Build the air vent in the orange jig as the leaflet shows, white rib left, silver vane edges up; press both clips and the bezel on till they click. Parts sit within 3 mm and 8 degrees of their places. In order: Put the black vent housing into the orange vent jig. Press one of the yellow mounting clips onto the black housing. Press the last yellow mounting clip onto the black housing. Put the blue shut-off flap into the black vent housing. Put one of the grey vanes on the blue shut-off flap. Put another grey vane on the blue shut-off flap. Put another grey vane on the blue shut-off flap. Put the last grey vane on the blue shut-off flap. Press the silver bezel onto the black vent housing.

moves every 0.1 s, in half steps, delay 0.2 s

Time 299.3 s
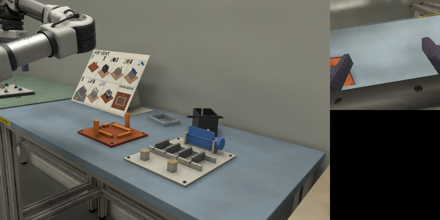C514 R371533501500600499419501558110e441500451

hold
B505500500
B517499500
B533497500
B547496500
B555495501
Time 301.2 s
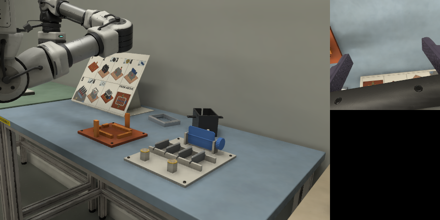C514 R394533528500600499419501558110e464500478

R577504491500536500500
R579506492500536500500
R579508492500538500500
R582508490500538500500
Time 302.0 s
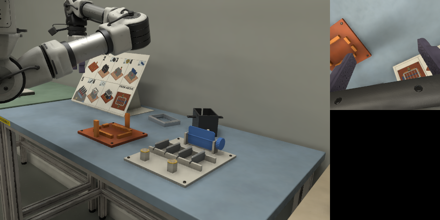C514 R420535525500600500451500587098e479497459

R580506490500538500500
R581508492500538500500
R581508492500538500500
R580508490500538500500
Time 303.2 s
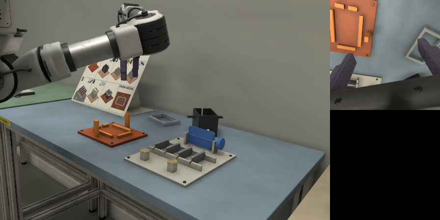C514 R470540520500600500532500595098e491498434

R579508492500538500500
R580506490500538500500
R580506490500538500500
R579508492500538498500
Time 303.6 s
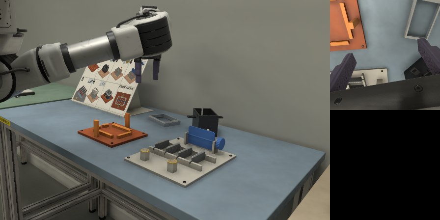C514 R487541518500600500557500582098e492499429

R579508492500538498500
R580508490500538500500
R580508490500538500500
R579508492500538500500
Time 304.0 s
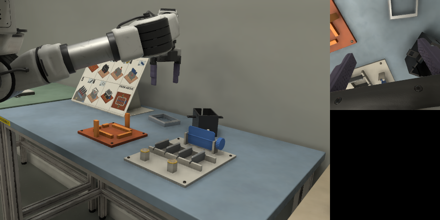C514 R504543516500600500577500564098e492500428

R579506492500538498500
R579508492500538498500
R580512490500538498500
R577520491500536500500
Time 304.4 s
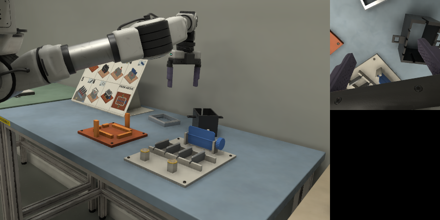C514 R521544514500600500592500540098e492501430

R565538493500530500500
R548554494500522500500
R529558498500514498500
R512548500
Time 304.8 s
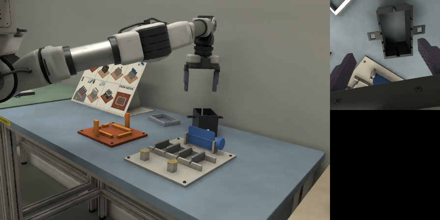C514 R536548512499600500599501515098e492504435

R502528500
hold
hold
R500500500
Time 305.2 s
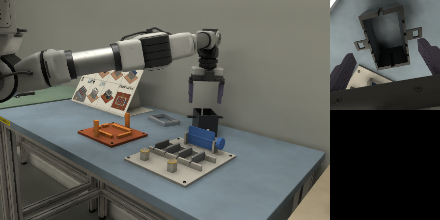C514 R540558512500600500600500509098e493509436

R500502500
R504516499
R507532497
R507544497
R504544499
